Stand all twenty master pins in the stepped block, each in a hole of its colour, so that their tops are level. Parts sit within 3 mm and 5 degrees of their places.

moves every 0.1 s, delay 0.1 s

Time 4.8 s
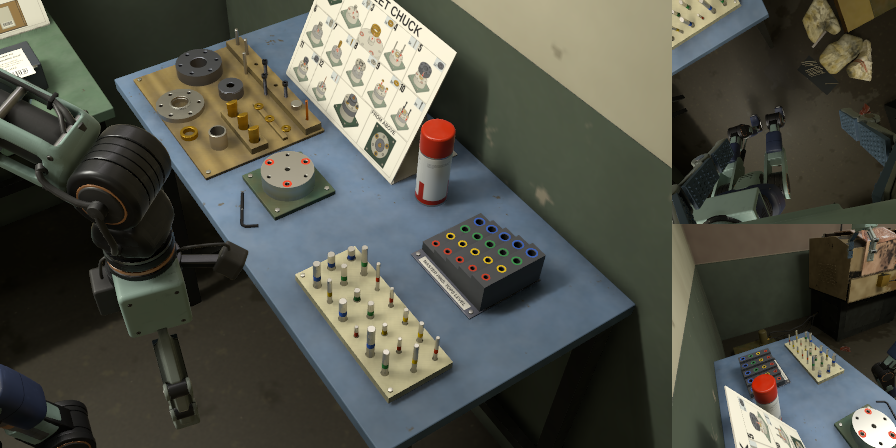C547 R455685378499600500534500406138e375589401

hold
B503499502
B512495506
B524491511
B535486516
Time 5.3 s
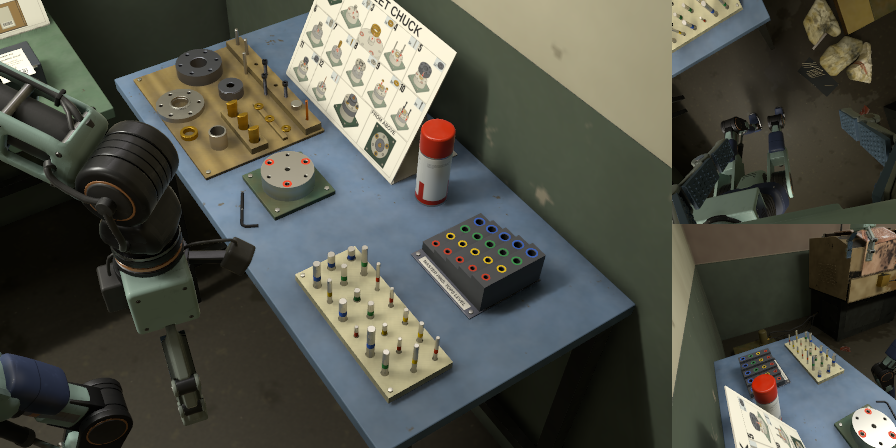C547 R458684379500600500535500407138e377589402

B544483520
B551480524
B556479526
B559477528
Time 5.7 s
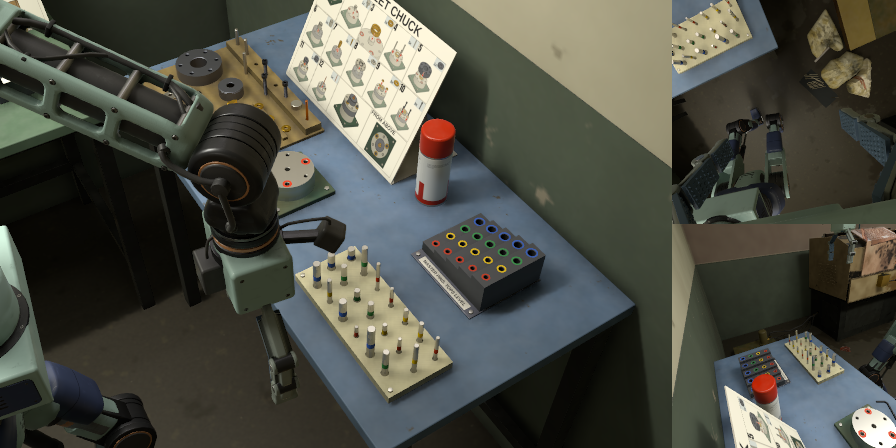C547 R482684386499600500541500409138e397589403

B559477528
B557479527
B552481524
B544483521
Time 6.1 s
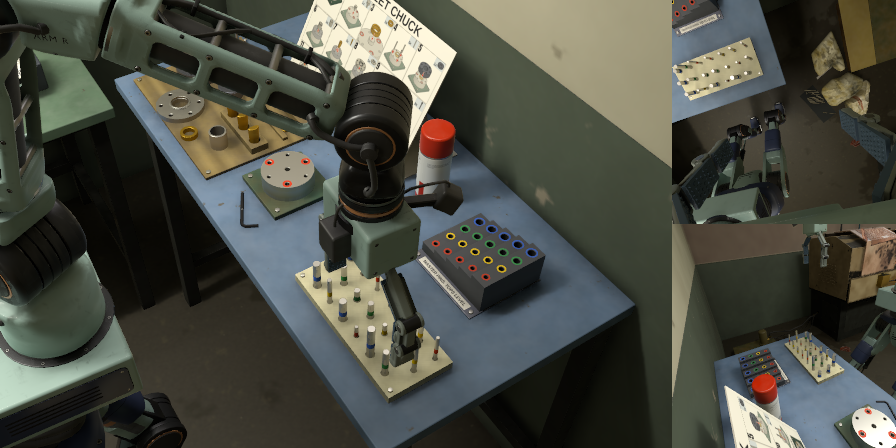C547 R511685397499600500549500413138e425589407

B535486517
B525490512
B514495506
hold
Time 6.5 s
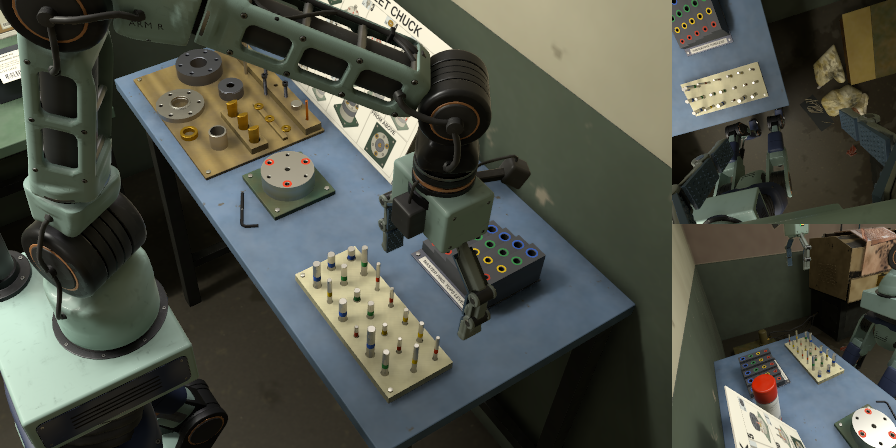C547 R527685404499600500553500415138e443589410

hold
hold
hold
hold
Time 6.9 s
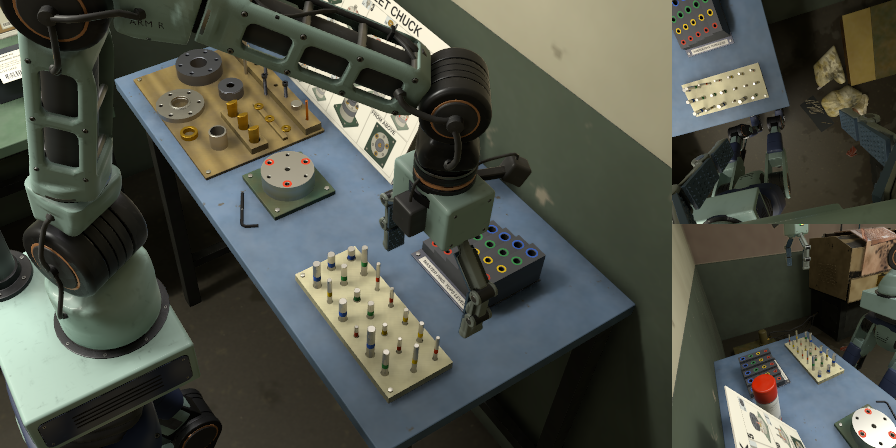C547 R526685404499600500553500415138e444589411

hold
R497507505500500500460
R494515512500500500460
R490525521500500500460
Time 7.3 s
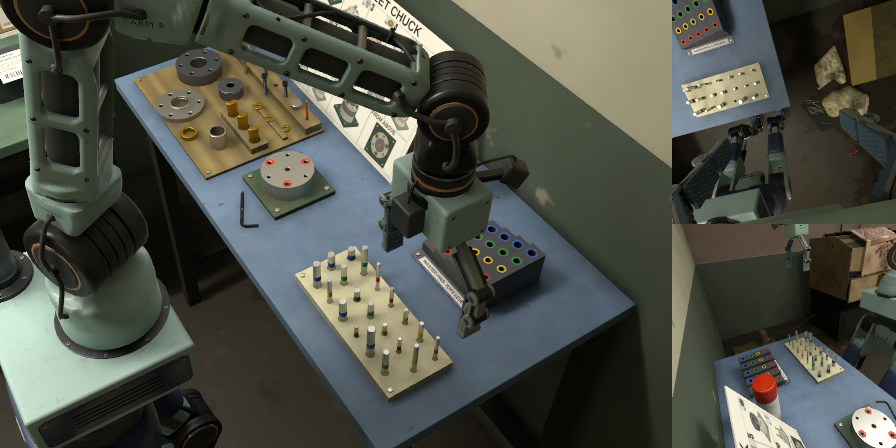C547 R526687406499600500553500415135e444589411

R487534527500500500460
R485539530500500500460
R485540532501500499460
R485540531501500499460
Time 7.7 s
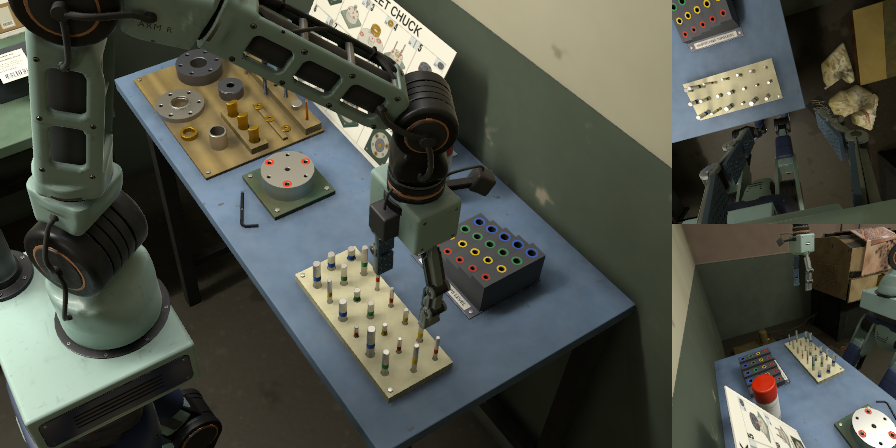C547 R520702418499600500553500415082e444589412

R485540530501500500460
R486542529501500500461
R487543526
R490540520
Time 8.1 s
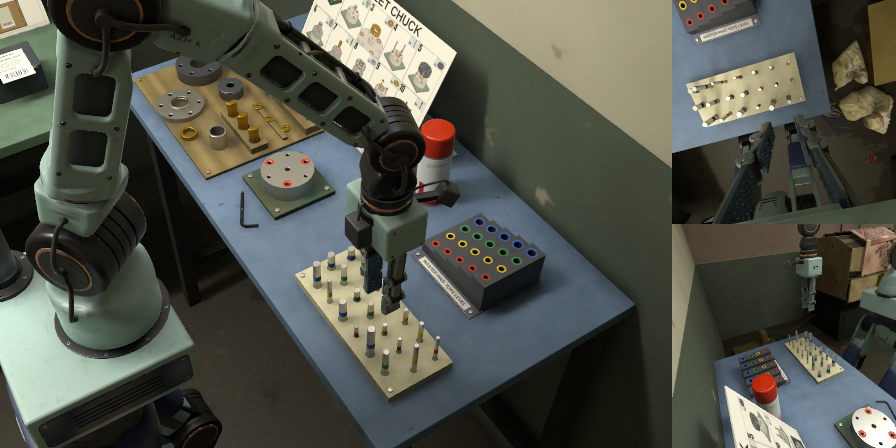C547 R514721430500600500553500415024e451591413

R493535514
R496526509
R498517505e515506498
R499508502
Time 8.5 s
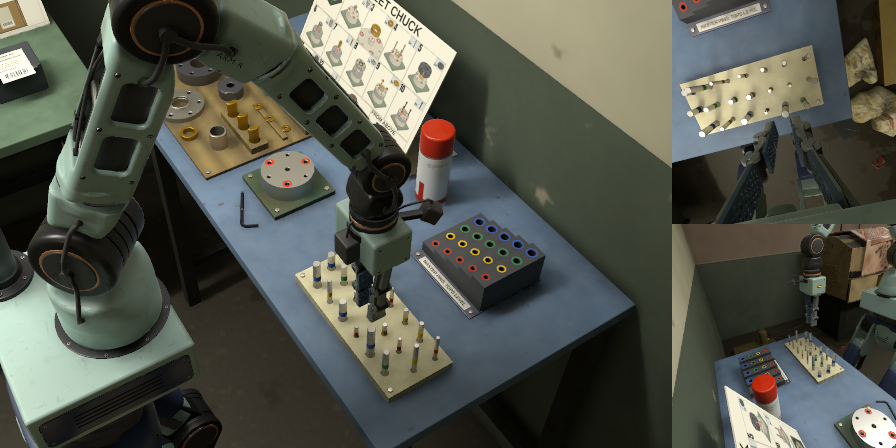C547 R511734436500600500553500415021e462595413

hold
hold
hold
hold
R500508499
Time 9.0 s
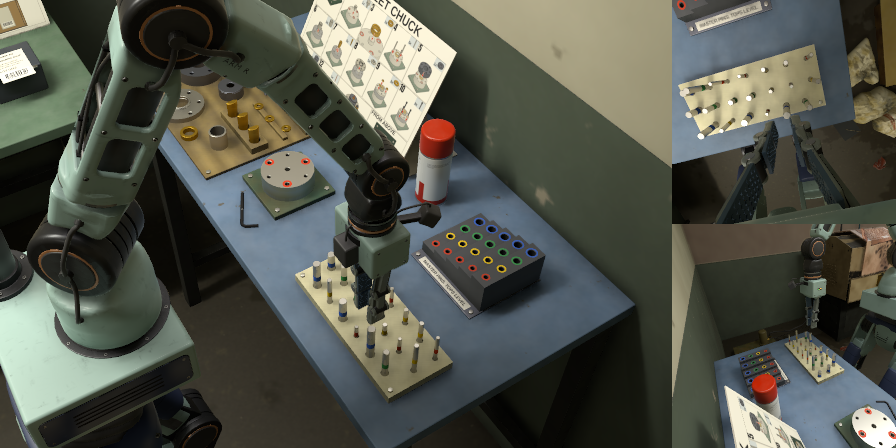C547 R511736436500600500553500415021e464595413

R501516498
R502523498
R502526499
R501523500
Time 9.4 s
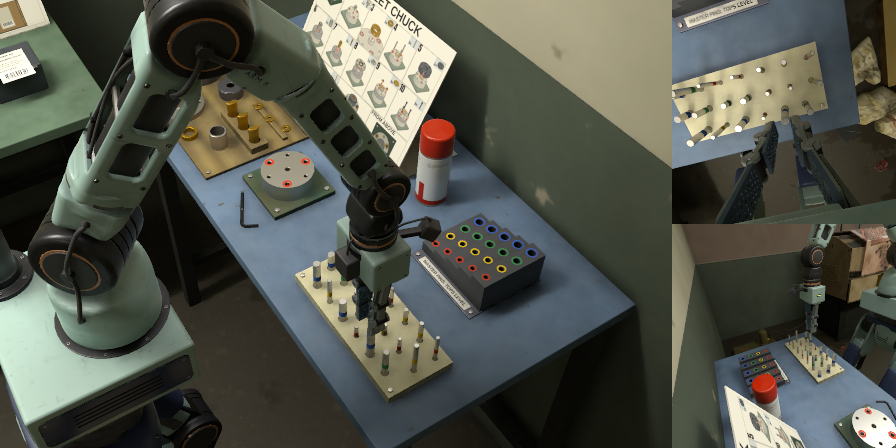C547 R511743435500600500553500415021e470598413

R500515500
R500506499
R499502500
R500500500
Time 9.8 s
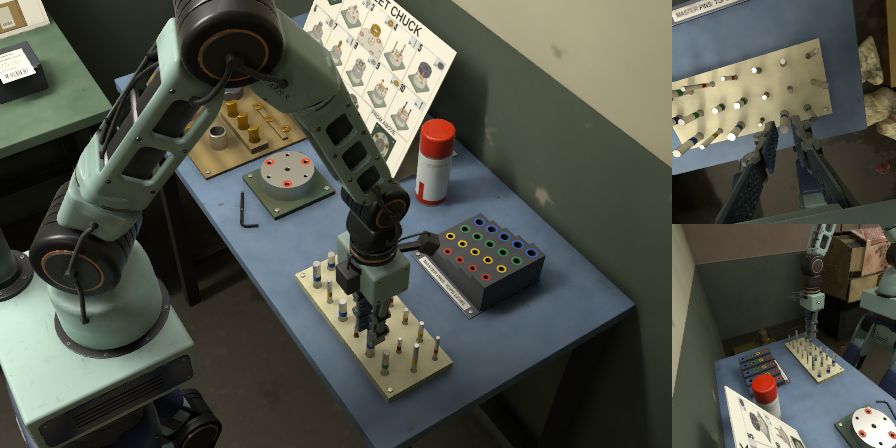C547 R512749435500600500553500415021e476602414

hold
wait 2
R500500500500499500479
hold
hold
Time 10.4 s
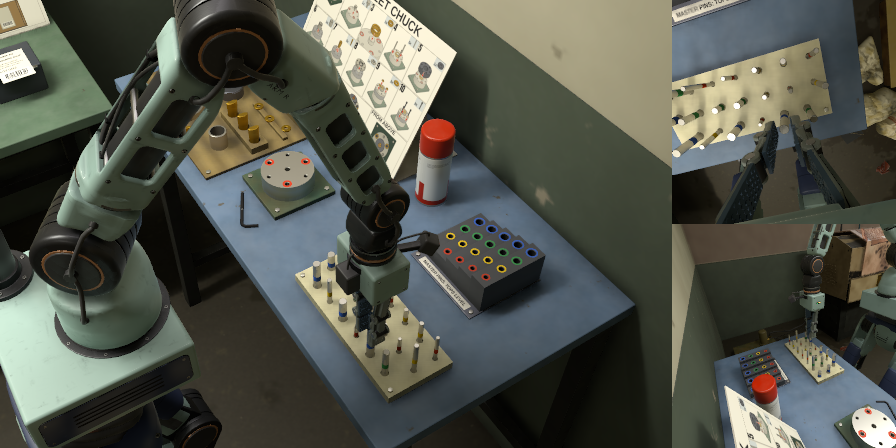C547 R512749435500600500553500415021e476602414

hold
hold
hold
R500495500
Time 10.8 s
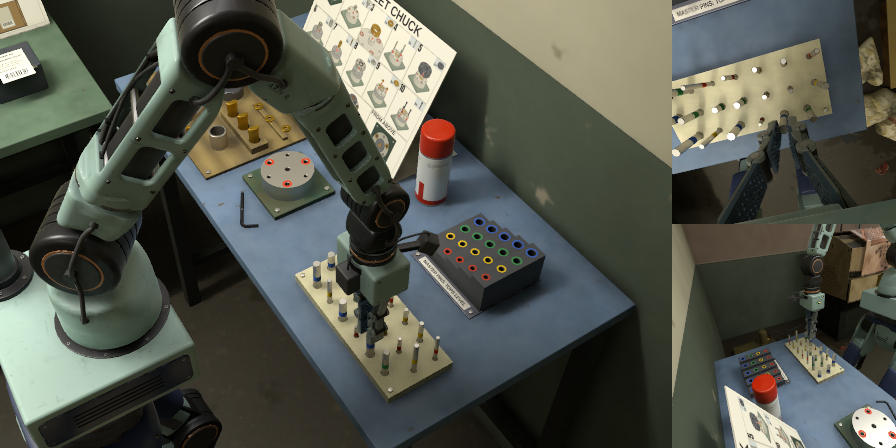C547 R512749435500600500554500416012e476602414

R500487500
R500478501
R502469501
R507471509
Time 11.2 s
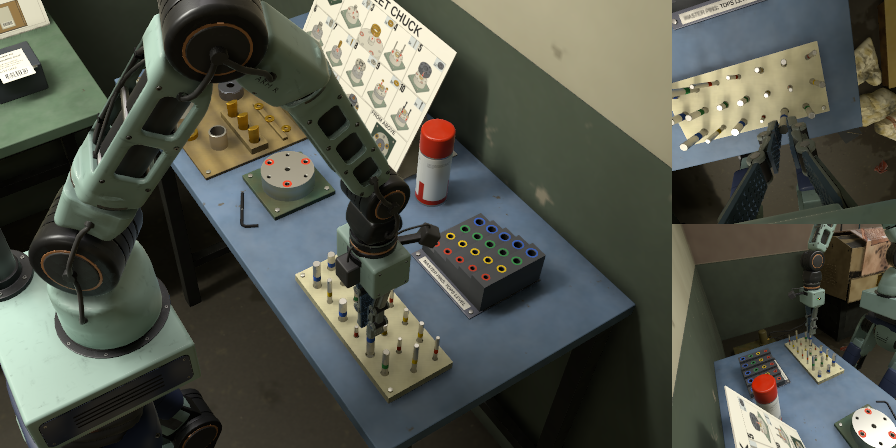C547 R512743435500600500554500416012e471599413

R516483521
R524493532
R528498538
R530499541
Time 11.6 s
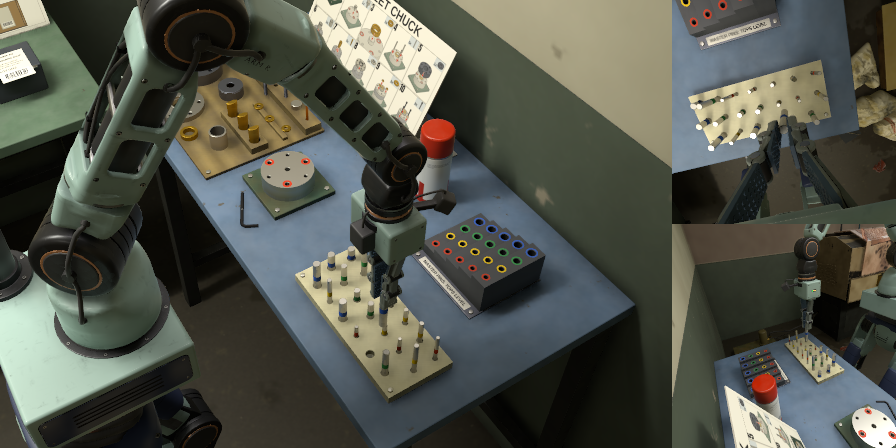C547 R518735443500600500554500416012e469598416

R530500542e526517513
R530501541e525519514
R530501540501501499500
R530501541
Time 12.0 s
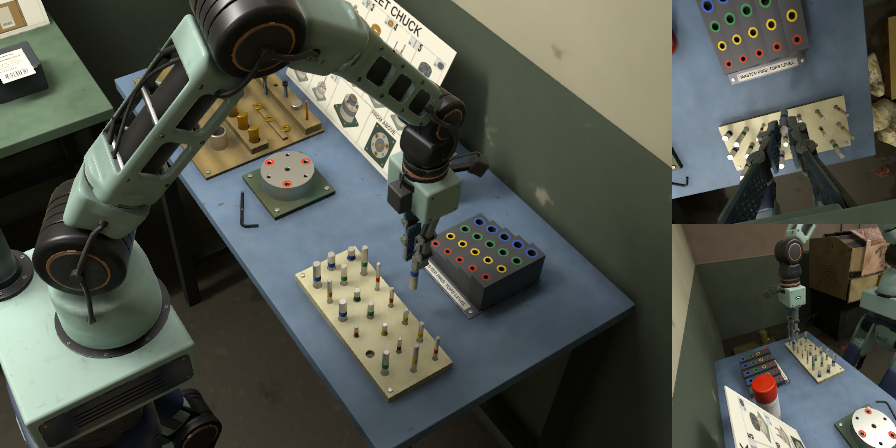C547 R531735461499600499554500416012e481606422

R530501540
R531501541
R531502541
R530503540
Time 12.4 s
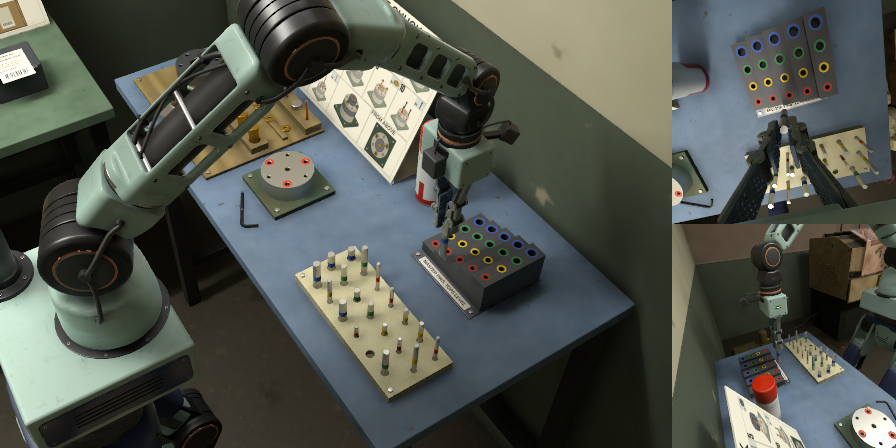C547 R544735479500600500553500415012e490616432

R530505540
R528506537
R523509531
R516510521
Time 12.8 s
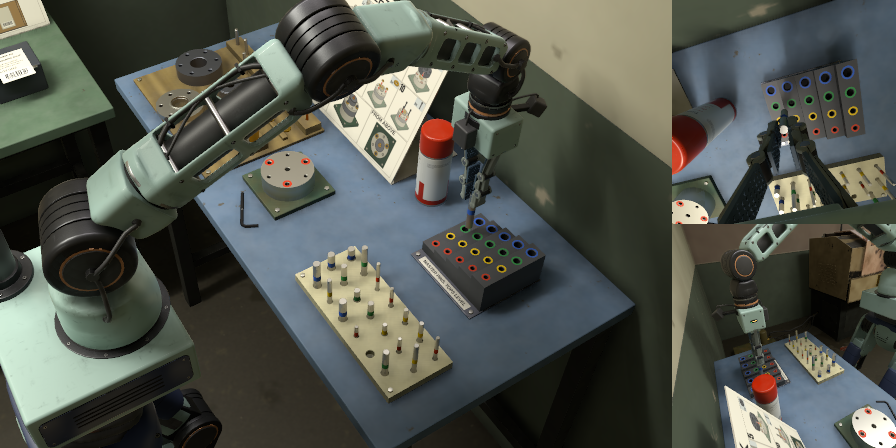C547 R557737497499600499553500415012e498631444

R509511510
R503509503501500500500
R500504501
hold
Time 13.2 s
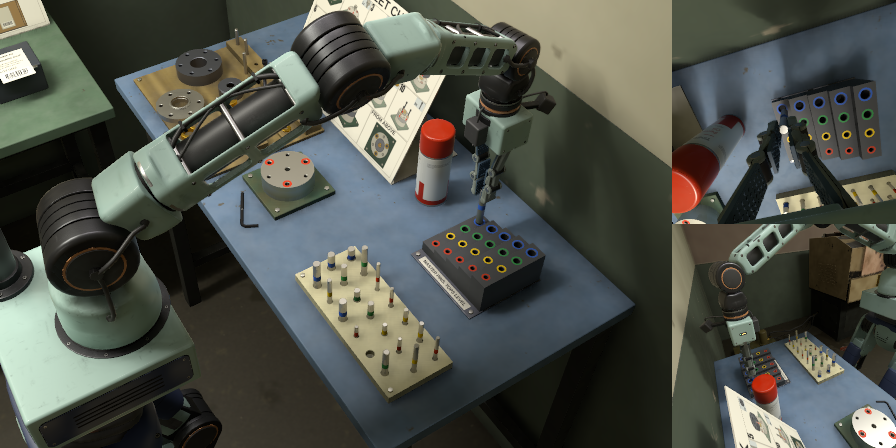C547 R562742503500600500553500415012e501639449

R500499500
hold
R501500501
R502502502
R502504503
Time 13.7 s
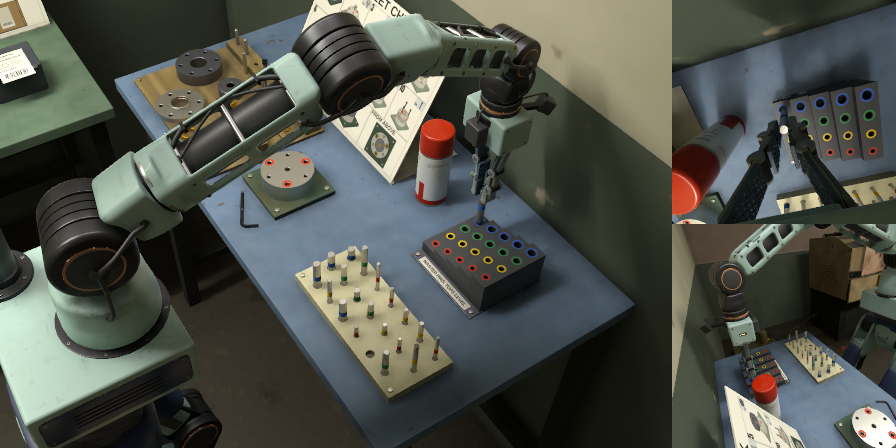C547 R562742503500600500553500415012e501639449

R501505502
R501504501
R500504500
R500505500
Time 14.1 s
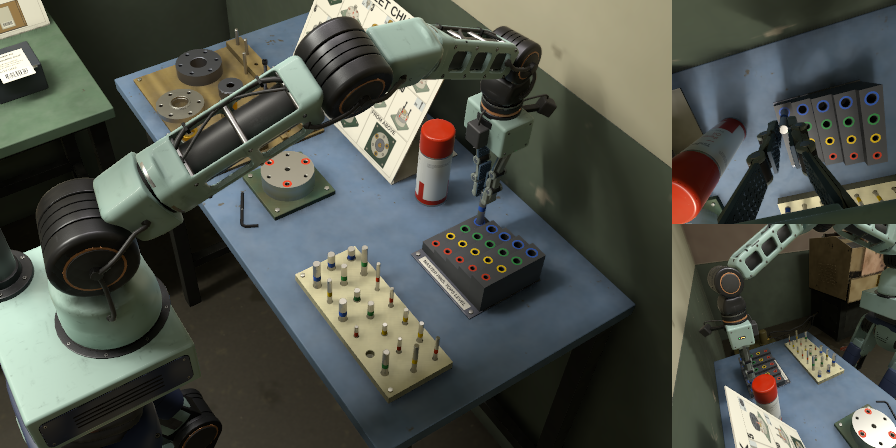C547 R562744504500600500553500415012e502641450

R500506500
R500505500
R500505500
R500505500
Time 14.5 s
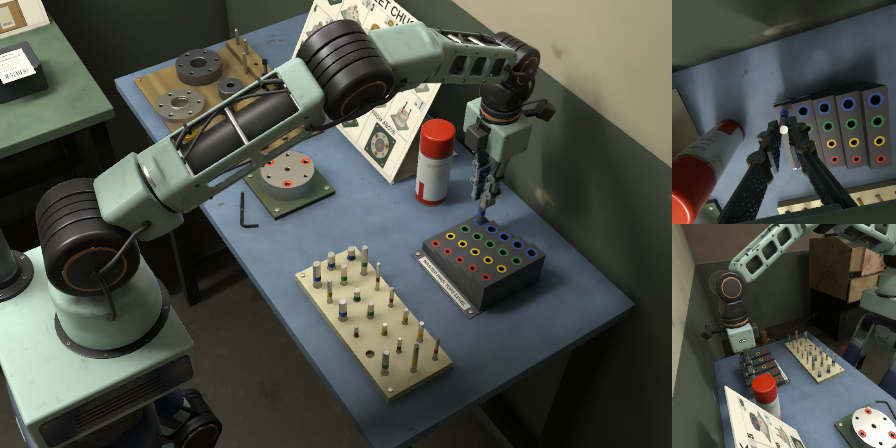C547 R562747504500600500553500415012e502642450

R500504500
hold
hold
R500500500
hold
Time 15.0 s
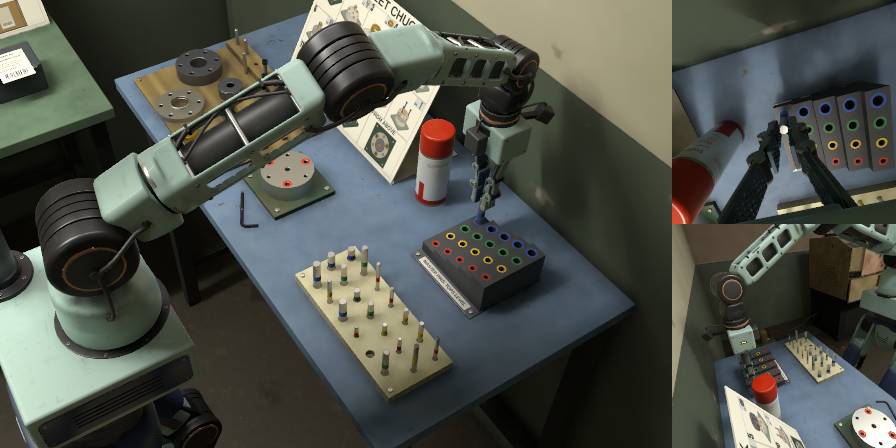C547 R562748504500600500553500415012e503643450

hold
hold
R500500500500500500510
hold
hold
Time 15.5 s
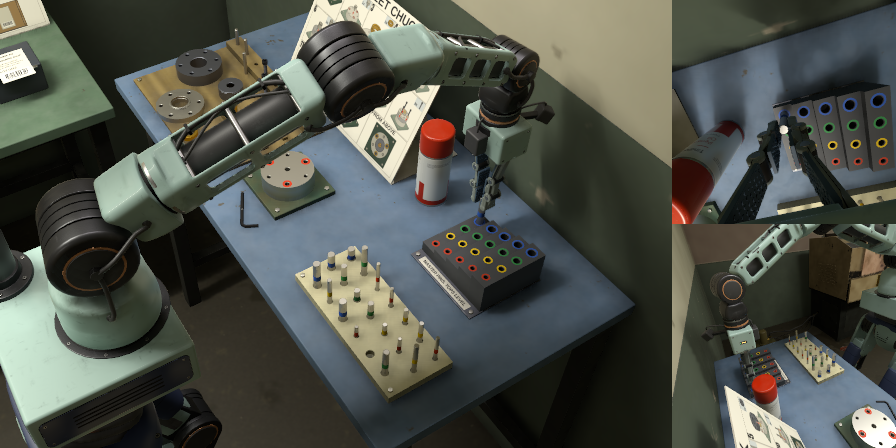C547 R562748504500600500553500415012e503643450

hold
R500499500
R500492500
R499484500
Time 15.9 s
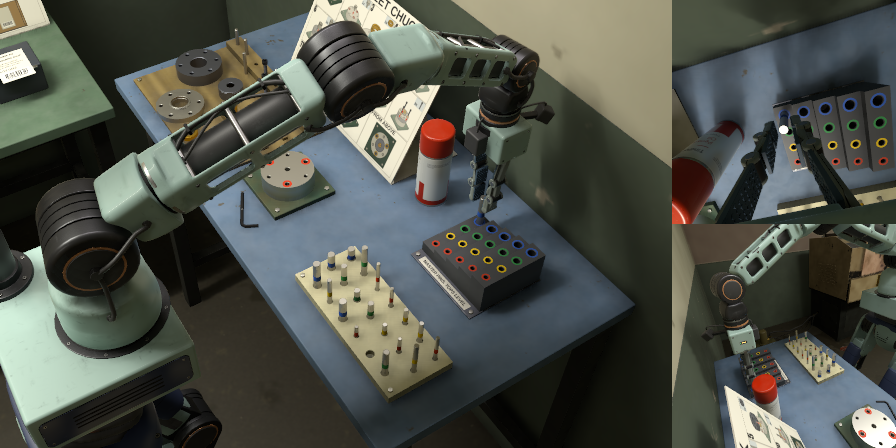C547 R562748504500600500553500415022e502643450

R497475498
R491472495
R478478489
R466486483
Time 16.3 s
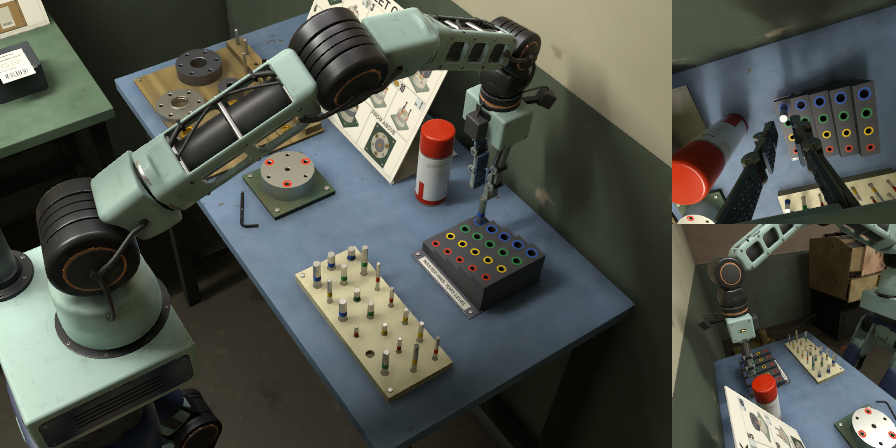C547 R561738503500600500553500415022e500636448

R459493478
R457497476
R455499476
R455499476
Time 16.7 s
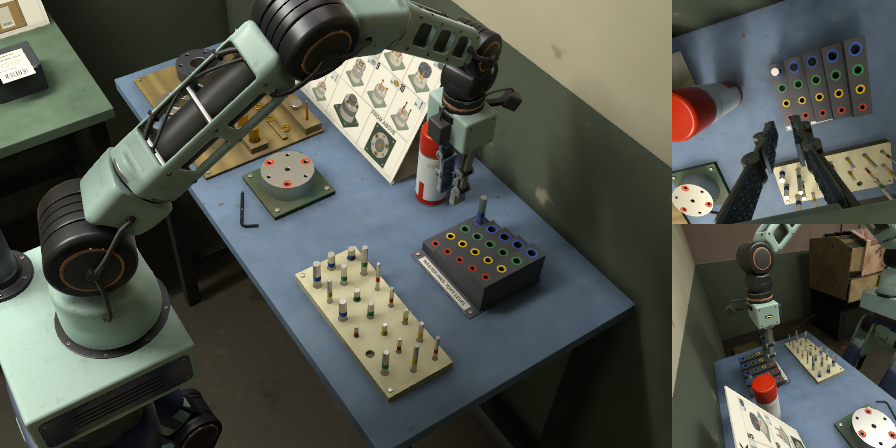C547 R546734495501600501553500415022e490619441

R454500476
R455501476
R458502477e479481487
R461504479e481485489
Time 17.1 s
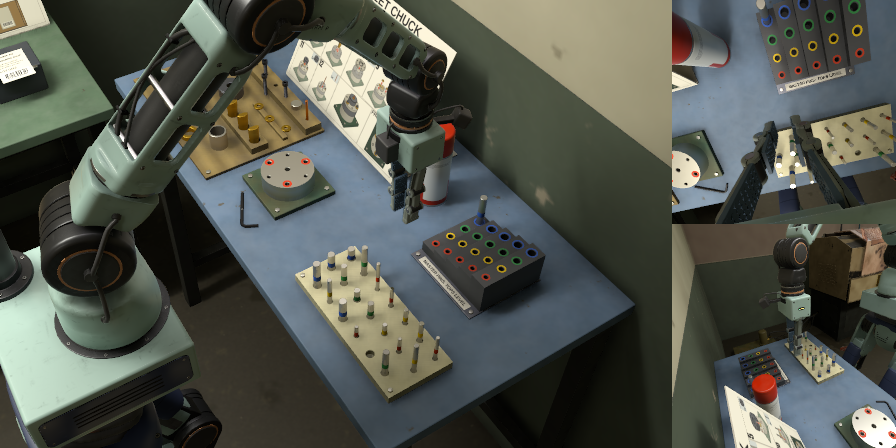C547 R527734484501600501553500415022e479606435

R470510485e489492496
R480517490e500500502
R491526495e511508507
R498530499e517514510
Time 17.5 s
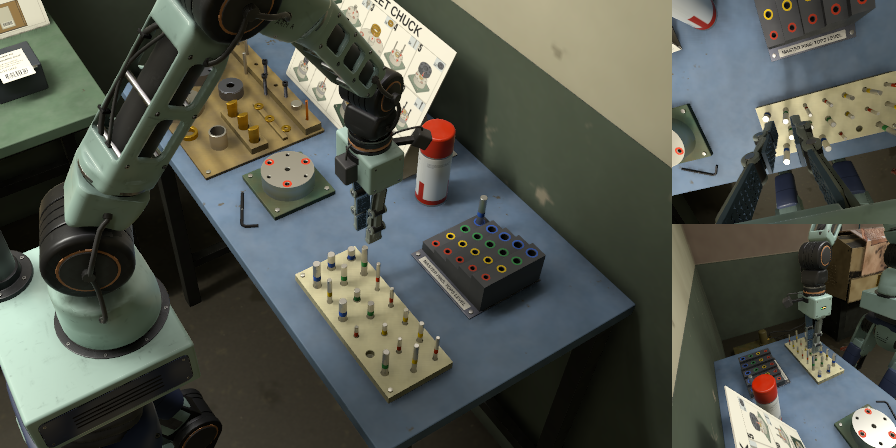C547 R511739476500600501553500415022e474602432

R500524501e515513509
R500515501
R500507499
hold
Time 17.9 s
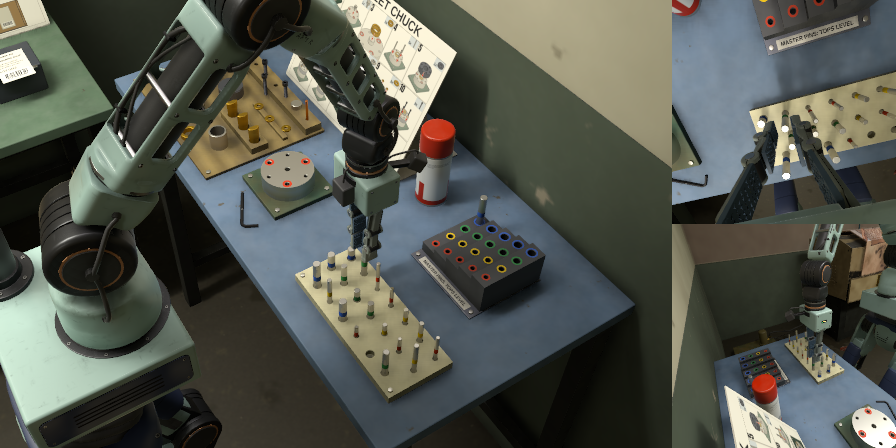C547 R510749476500600500553500415022e480607436

hold
R500499500500500500478
hold
hold
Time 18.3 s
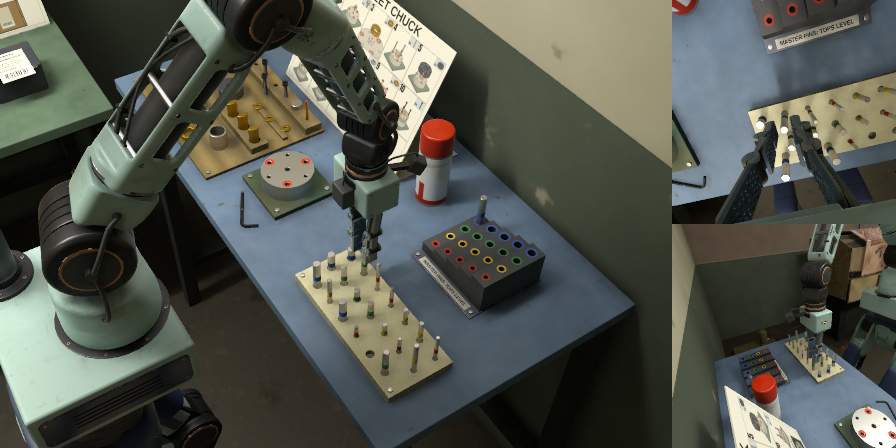C547 R510749475500600500553500415018e480607436

hold
hold
hold
hold
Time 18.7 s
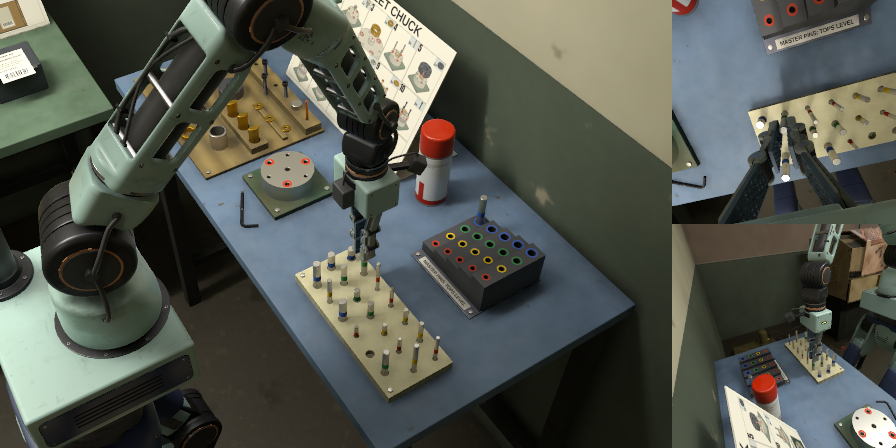C547 R510749475500600500553500415009e480607436

R500495500
R500486500
R500477500
R501470501
